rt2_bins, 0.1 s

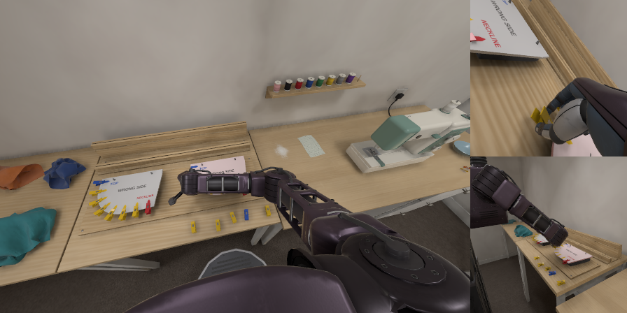R 452 121 59, 0 1 -100, 91 41 0, 5, tips 13 27 104, 13 52 105, 6 37 53, -8 36 48, -18 35 43. Base. Head -12 53. Camera 123 -16 672, 58 -12 -80, -21 -98 0

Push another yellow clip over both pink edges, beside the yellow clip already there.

0 128 128 128 128 128 128 255 128 128 128 128 128 128 128 128 129 128 128 128 128 127 129 128 128 128 128 128
